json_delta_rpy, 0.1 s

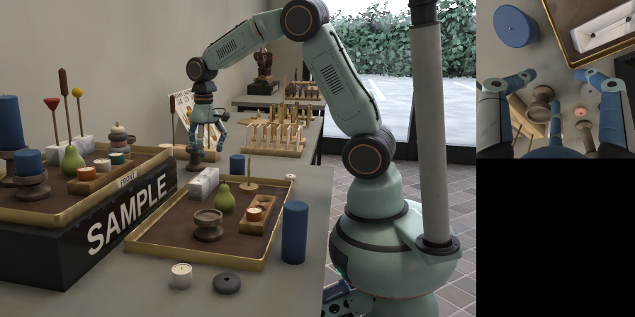R 393 -254 96, -2 1 -100, 96 27 -2, 69, tips 0 -43 147, 37 22 147, -37 22 147. Base. Camera 391 941 428, -8 -95 -29, -100 8 1

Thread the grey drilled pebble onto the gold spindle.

{"arm": {"position": {"x": 14.4, "y": 2.7, "z": -2.5}, "rotation": {"roll": 0.0, "pitch": -0.3, "yaw": 3.9}}}
